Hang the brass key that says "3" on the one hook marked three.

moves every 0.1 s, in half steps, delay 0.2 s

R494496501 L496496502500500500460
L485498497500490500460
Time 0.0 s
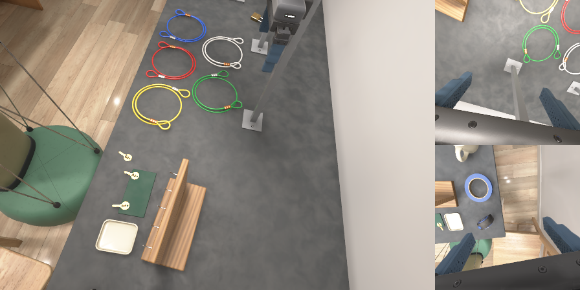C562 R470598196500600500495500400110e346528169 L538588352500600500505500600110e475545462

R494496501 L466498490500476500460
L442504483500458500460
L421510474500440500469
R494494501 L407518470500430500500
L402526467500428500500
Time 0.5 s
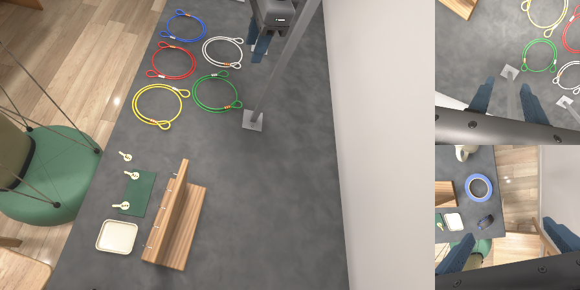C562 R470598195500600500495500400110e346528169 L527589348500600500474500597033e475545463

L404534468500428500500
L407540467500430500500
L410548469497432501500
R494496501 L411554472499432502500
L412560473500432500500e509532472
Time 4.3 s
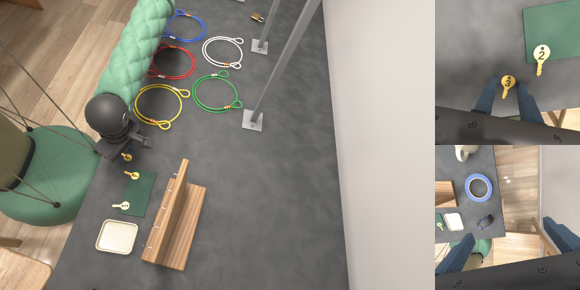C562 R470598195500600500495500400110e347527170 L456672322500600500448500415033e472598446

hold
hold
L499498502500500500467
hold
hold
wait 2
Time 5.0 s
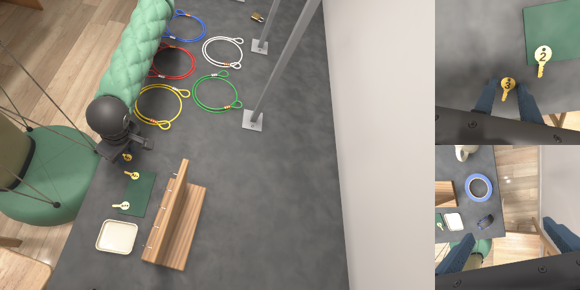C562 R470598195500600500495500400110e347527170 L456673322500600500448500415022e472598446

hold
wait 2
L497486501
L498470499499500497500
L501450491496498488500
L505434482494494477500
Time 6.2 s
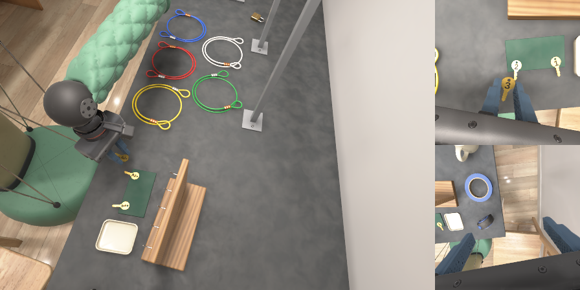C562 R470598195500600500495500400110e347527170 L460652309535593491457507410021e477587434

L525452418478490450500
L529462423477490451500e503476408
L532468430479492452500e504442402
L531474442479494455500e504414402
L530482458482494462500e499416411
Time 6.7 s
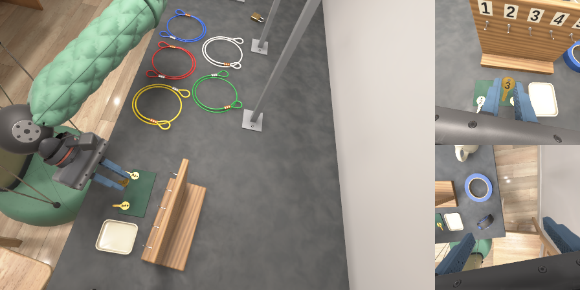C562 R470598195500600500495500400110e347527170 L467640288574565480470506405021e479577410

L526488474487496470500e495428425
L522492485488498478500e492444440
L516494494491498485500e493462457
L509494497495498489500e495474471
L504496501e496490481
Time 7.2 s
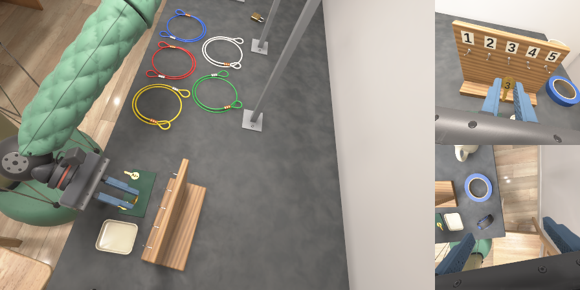C562 R470598195500600500495500400110e347527170 L474638280588540476474500403021e478558393

L502498501499500497500e498502492
Le499504497
hold
hold
hold
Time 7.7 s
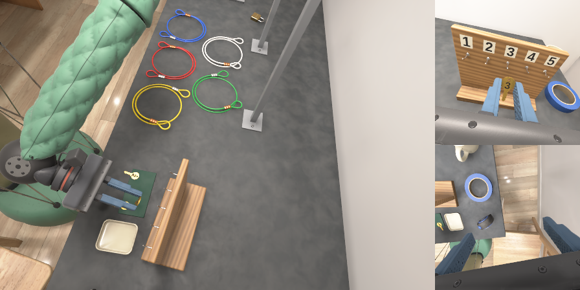C562 R470598195500600500495500400110e347526170 L475638280589538476474500403021e477556392

L510498499
L521498497
L527500499498498499500
L528502497e499508497
L523504498e499504494
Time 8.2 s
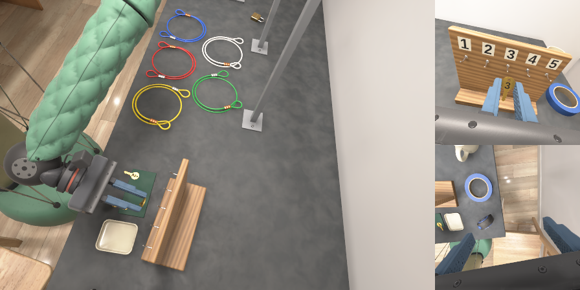C562 R470598195500600500495500400110e347526170 L480638279590537477475500403021e478557393

L514504497e499506494
L507500500e499506494
L502498501
hold
L499496502
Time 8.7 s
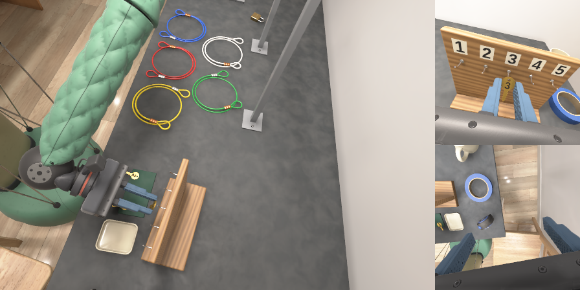C562 R470598195500600500495500400110e347528170 L484640278590537477475500403021e478557393

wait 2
L502500501500498500500
L504502501
L504502501
L504502501
L504502501
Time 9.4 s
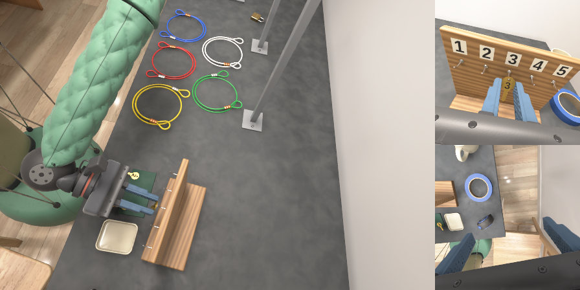C562 R470598195500600500495500400110e347527170 L485640278590537478476500403021e477558392

L504502501
L504502501
L504502501
L504500501
L504498501
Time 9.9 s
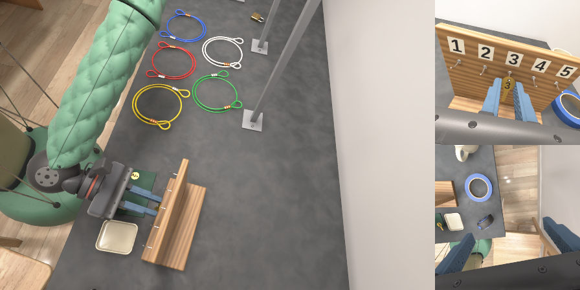C562 R470598195500600500495500400110e347527170 L487642278590537478476500403021e477558392

L503498502
L502496501
hold
hold
hold
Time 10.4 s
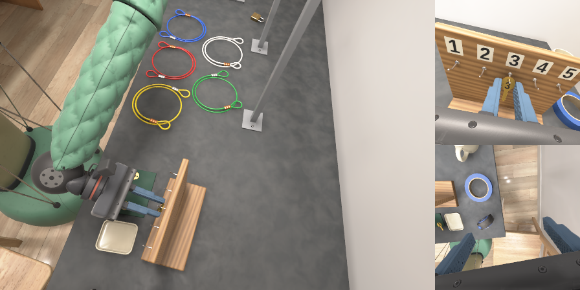C562 R470598195500600500495500400110e347527170 L488642278590537477476500403021e478559393

L499498502500500500513
hold
hold
hold
L492494504
L484490506
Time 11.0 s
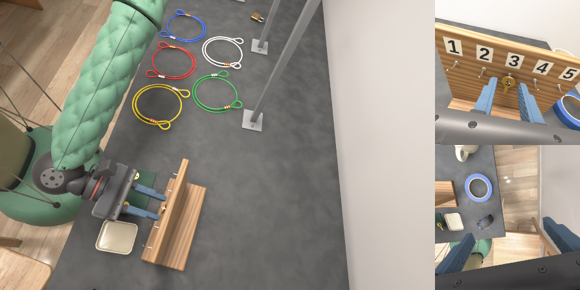C562 R470598195500600500495500400110e347527170 L488642277590537478476500403034e478559393

L468482508
L451472513e498492492
L439464517e497468479
L431456517e492440466
L437458516e490450467
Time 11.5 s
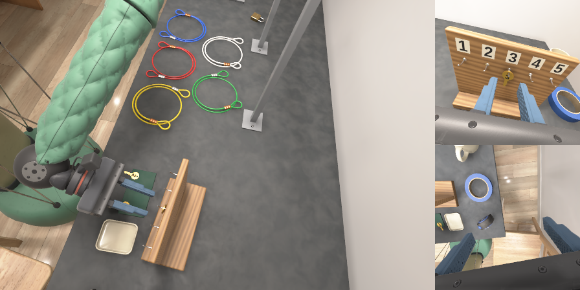C562 R470598195500600500495500400110e347527170 L478637280590537477476500403034e477554391

L452464514e495474485
L473478508
L489490505
hold
hold
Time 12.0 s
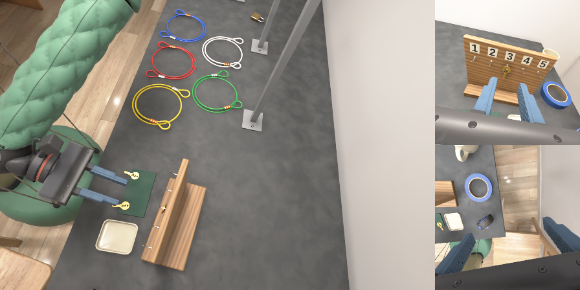C562 R470598195500600500495500400110e347527170 L468630283590537477476500403034e476546388

hold
hold
L498496503
hold
hold
hold
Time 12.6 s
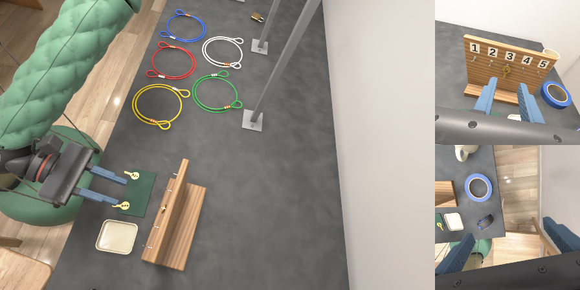C562 R470598195500600500495500400110e347527170 L468630283590537478476500403034e476546388

hold
hold
hold
hold
hold
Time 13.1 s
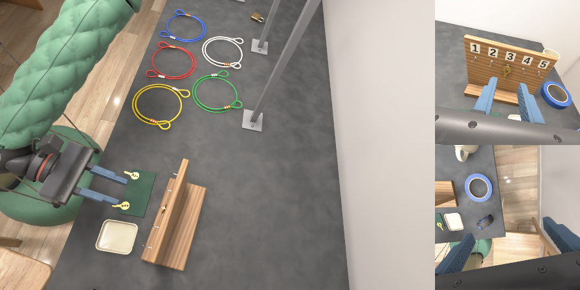C562 R470598195500600500495500400110e347527170 L468630283590537478476500403034e476546388

hold
hold
hold
hold
hold
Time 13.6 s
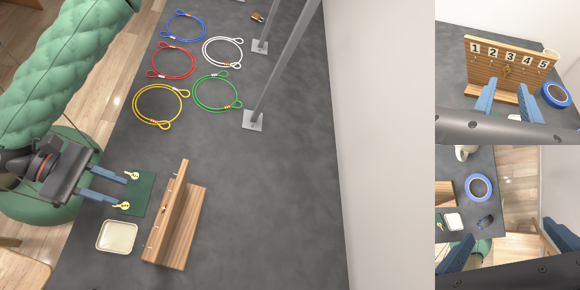C562 R470598195500600500495500400110e347527170 L468630283590537478476500403034e476546388

done
